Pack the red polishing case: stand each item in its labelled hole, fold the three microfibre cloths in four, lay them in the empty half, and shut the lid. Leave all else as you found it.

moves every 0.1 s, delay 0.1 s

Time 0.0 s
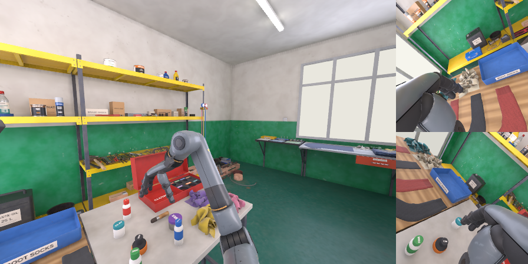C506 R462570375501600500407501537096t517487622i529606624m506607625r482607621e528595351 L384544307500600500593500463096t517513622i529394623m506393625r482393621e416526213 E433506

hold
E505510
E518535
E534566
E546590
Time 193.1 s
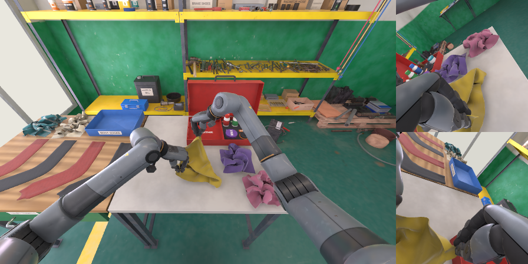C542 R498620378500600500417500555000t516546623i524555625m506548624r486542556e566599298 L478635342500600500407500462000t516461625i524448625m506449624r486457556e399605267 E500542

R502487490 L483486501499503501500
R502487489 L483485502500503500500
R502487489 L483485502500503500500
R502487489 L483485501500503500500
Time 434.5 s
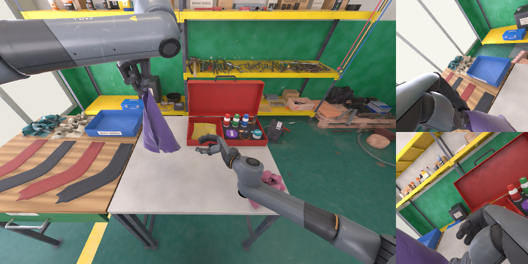C542 R498616354406527523523499597032t517522623i526571624m506571625r487540567e605607262 L454556363499600500592501460000t517456623i524446626m506456623r486457557e408520293 E500542

R488503484501506504500
R487503483502506504500
R487503483502507504500
R487503484501507504500e474522474
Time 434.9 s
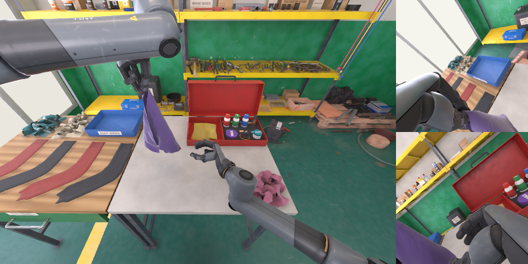C542 R493617347408521533533499594032t517522623i526571624m506571625r487540567e595618250 L454556363499600500592501460000t517456623i524446626m506456623r486457557e408520293 E500542

R486503484501507504500e473519475
R484504485502507504500e469517475
R481504488502506504500
R478503491501506504500
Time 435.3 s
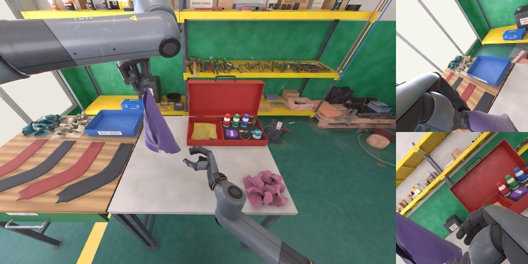C542 R486618341411514543543499590032t517522623i526571624m506571625r487540567e582625240 L454556363499600500592501460000t517456623i524446626m506456623r486457557e408520293 E500542

R477502494501505503500
R476502497501504502500
R476502499501504502500e476505502
R478501499501503502500
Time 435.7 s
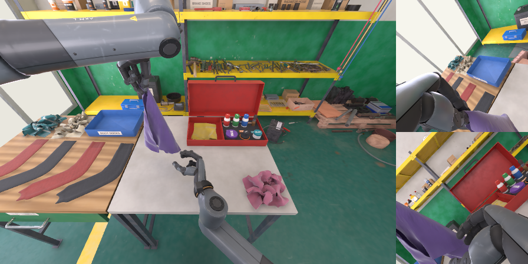C542 R476618340414510550550499587032t517522623i526571624m506571625r487540567e569629237 L454556363499600500592501460000t517456623i524446626m506456623r486457557e409520293 E500542

R481500499501503502500
R485501499
R490501499500501501500
R496500500
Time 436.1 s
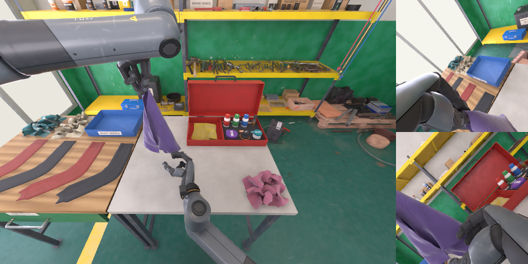C542 R470618339415508552553500585032t517522623i526571624m506571625r487540567e563630237 L454556363499600500592501460000t517456623i524446626m506456623r486457557e409520293 E500542

hold
R500500500
hold
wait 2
R500500502
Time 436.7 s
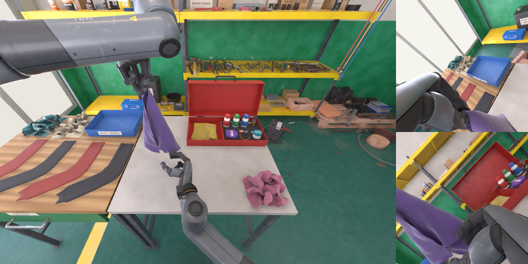C542 R469618339415508553553500585032t517522623i526571624m506571625r487540567e562630238 L454556363499600500592501460000t517456623i524446626m506456623r486457557e408520293 E500542

R499500504
R497501505
R496501507
R496501509
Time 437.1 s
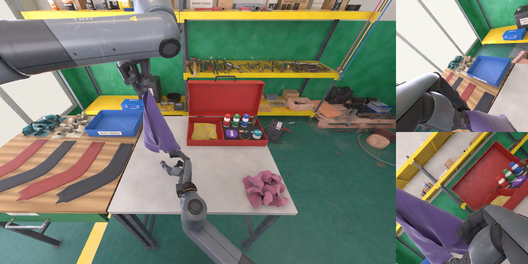C542 R468619342415508553553500585032t517522623i526571624m506571625r487540567e561630240 L454556363499600500592501460000t517456623i524446626m506456623r486457557e408520293 E500542

R495501509
R495501508
R496501509
R496502509
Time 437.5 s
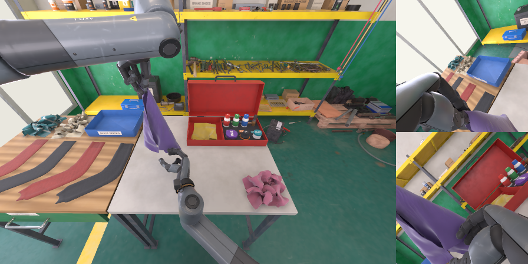C542 R466619345415508553553500585032t517522623i526571624m506571625r487540567e558630243 L454556363499600500592501460000t517456623i524446626m506456623r486457557e408520293 E500542

R495501509
R495501509
R495501508
R494501507
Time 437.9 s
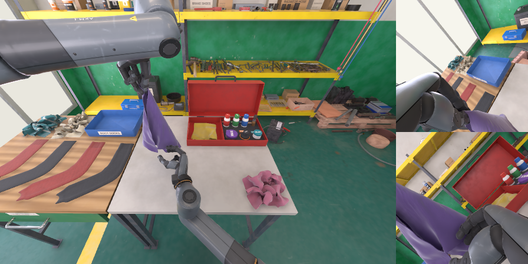C542 R463620349415508553553500585032t517522623i526571624m506571625r487540567e556630247 L454556363499600500592501460000t517456623i524446626m506456623r486457557e408520293 E500542

R492500506
R491500505
R491500504
R491500503
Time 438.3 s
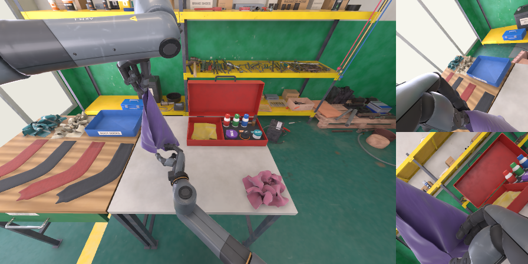C542 R460620352415508553553500585032t517522623i526571624m506571625r487540567e552629250 L454556363499600500592501460000t517456623i524446626m506456623r486457557e408520293 E500542

R490501502
R490500501
R490500501
R491500501
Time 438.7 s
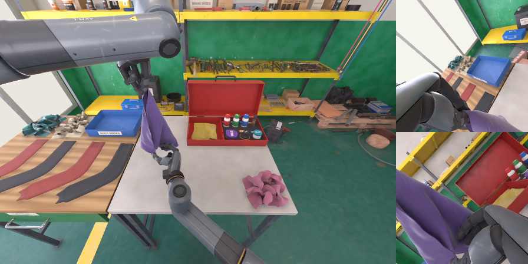C542 R455620352415508553553500585032t517522623i526571624m506571625r487540567e549628252 L454556363499600500592501460000t517456623i524446626m506456623r486457557e408520293 E500542

R494500501e498499505
R497499500e502499507
R499499500e502499506
R500500500e501500503
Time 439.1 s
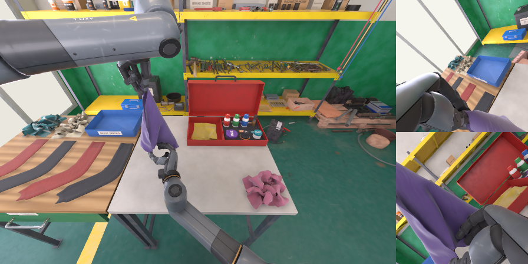C542 R453620353415508553553500585032t517522623i526571624m506571625r487540567e549628254 L454556363499600500592501460000t517456623i524446626m506456623r486457557e408520293 E500542

hold
hold
hold
hold
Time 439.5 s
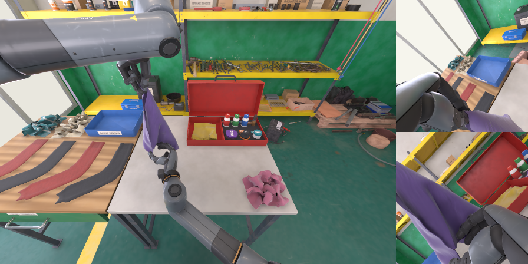C542 R453620353415508553553500585032t517522623i526571624m506571625r487540567e549628254 L454556363499600500592501460000t517456623i524446626m506456623r486457557e408520293 E500542

hold
hold
hold
hold
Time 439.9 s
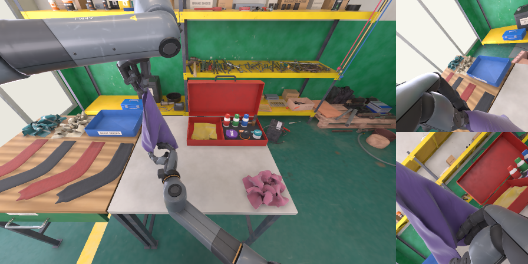C542 R453620353415508553553500585032t517522623i526571624m506571625r487540567e549628254 L454556363499600500592501460000t517456623i524446626m506456623r486457557e408520293 E500542

hold
hold
hold
R500501500
Re495500495
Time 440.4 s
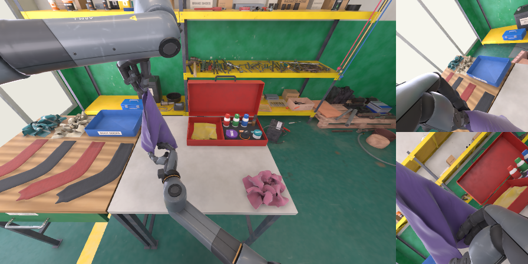C542 R453620353415508553553500585032t517522623i526571624m506571625r487540567e549628254 L454556363499600500592501460000t517456623i524446626m506456623r486457557e408520293 E500542

R499502499e489501487
R499504498e485501482
R500504498e487501485
R500503499e491500490
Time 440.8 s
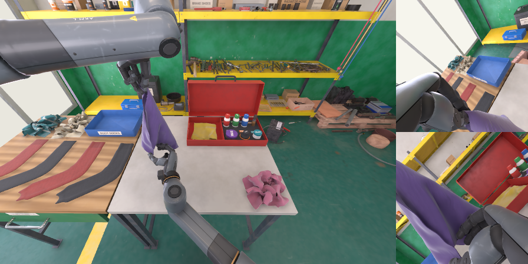C542 R453622352415508553553500585032t517522623i526571624m506571625r487540567e544628248 L454556363499600500592501460000t517456623i524446626m506456623r486457557e409520293 E500542

hold
hold
hold
hold
